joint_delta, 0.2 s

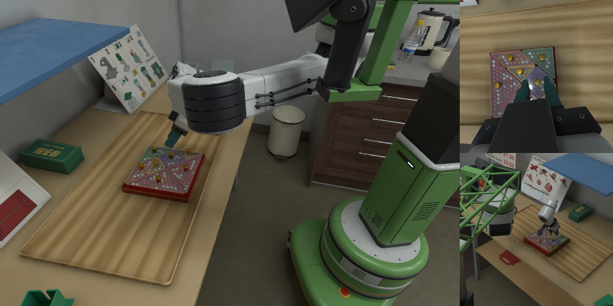R joints -36 95 106 124 -53 -69 -86, 755 -145 119, 50 -12 -86, -22 -97 0, 31. Torso joints 414. Base. Camera 694 608 667, -14 -76 -63, -99 15 4

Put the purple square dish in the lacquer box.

R486537463534454485495539 T497 B500500500
